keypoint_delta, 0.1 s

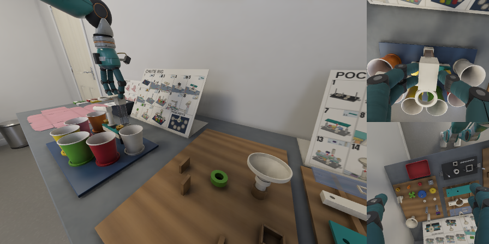R 358 -98 -207, 0 100 0, -70 0 72, 126, tips 0 -75 146, 12 74 147, -12 74 147. L -249 90 462, 1 100 2, 82 0 -57, 28, tips 0 24 145, 12 -21 147, -12 -22 146. Base. Head 46 24. Camera 272, 0 41 91, 100 0 0

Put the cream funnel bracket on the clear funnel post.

R500500500i500500500m500500500 L501490500505500496495500504t500504500i500496500m500496500
